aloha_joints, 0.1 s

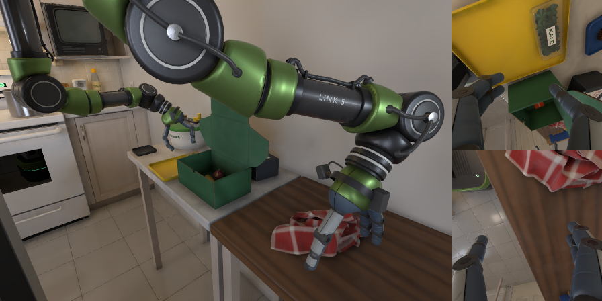R joints 18 38 40 -12 -115 -19, 569 -399 125, 0 0 -100, 100 0 0, 126, tips 0 -75 146, 12 74 147, -12 74 147. L joints 29 -9 97 51 -59 130, 465 295 116, 18 -32 -93, 96 -15 23, 74, tips 0 46 145, 12 -45 147, -12 -45 147. Torso joints 813. Base. Camera 250 -603 436, 39 85 -36, 91 -42 -2
[0.515, -0.163, 1.696, 0.887, -1.038, 2.268, 0.58, 0.000, 0.046, 0.145, 0.012, -0.045, 0.147, -0.012, -0.045, 0.147, 0.309, 0.660, 0.690, -0.217, -2.015, -0.335, 1.00, 0.000, -0.075, 0.146, 0.012, 0.074, 0.147, -0.012, 0.074, 0.147, 0.813, 0.000, 0.000, 0.000]

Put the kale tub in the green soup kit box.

[0.568, -0.095, 1.596, 0.885, -0.992, 2.404, 0.59, 0.000, 0.046, 0.146, 0.012, -0.045, 0.147, -0.012, -0.045, 0.147, 0.309, 0.660, 0.689, -0.218, -2.014, -0.335, 1.00, 0.000, -0.075, 0.146, 0.012, 0.074, 0.147, -0.012, 0.074, 0.147, 0.813, 0.000, 0.000, 0.000]
